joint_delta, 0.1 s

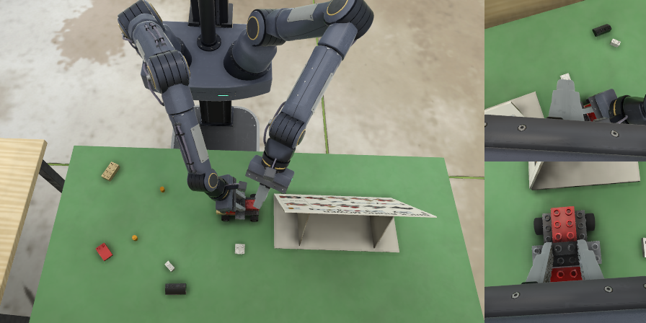R joints -31 79 -20 67 50 41 76, 544 134 62, 0 52 -86, 100 1 0, 30. L joints 24 37 37 91 131 -33 7, 623 176 293, 53 -25 -81, -42 -91 0, 0. Torso joints 574. Base. Camera 949 111 1214, -44 2 -90, -2 100 3

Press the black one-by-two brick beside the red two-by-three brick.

R500500500500500500500470 B500500500
